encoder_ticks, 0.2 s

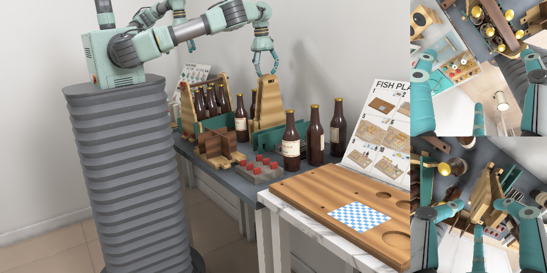R joints 104 24 -104 68 -109 107 -83, 609 -175 315, 0 0 -100, 2 -100 0, 58, tips 0 -37 147, 32 18 146, -32 18 147. L joints 113 44 -84 114 -111 129 -62, 406 199 428, 0 0 -100, 0 -100 0, 142, tips 0 82 147, 71 -41 147, -71 -41 147. Torso joints 493. Base. Camera -226 -1399 538, 38 87 -31, 90 -43 -11
3234,2322,870,2818,807,3260,1104,58,0,-37,147,32,18,146,-32,18,147,3338,2548,1091,3347,781,3511,1340,142,0,82,147,71,-41,147,-71,-41,147,493,0,0,2048

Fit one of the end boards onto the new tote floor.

3215,2325,873,2827,802,3241,1121,58,0,-37,147,32,18,146,-33,19,147,3338,2548,1091,3347,781,3511,1340,142,0,82,147,71,-41,147,-71,-41,147,493,0,0,2048
